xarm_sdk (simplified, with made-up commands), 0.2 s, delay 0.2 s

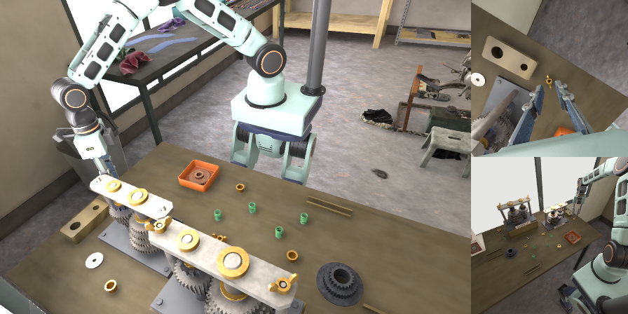R 531 -265 80, 0 0 -100, -70 -71 0, 30. Base. Camera 855 392 649, -64 -42 -64, -50 87 -7
arm.set_servo_cartesian([530.8, -265.1, 80.4, 179.9, 0.1, -44.4])
arm.set_gripper_position(184)
base.move(0.0, 0.0, 0.0)

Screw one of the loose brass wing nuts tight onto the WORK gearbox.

arm.set_servo_cartesian([530.6, -264.2, 37.2, 179.9, 0.0, -45.5])
base.move(0.0, 0.1, 0.0)
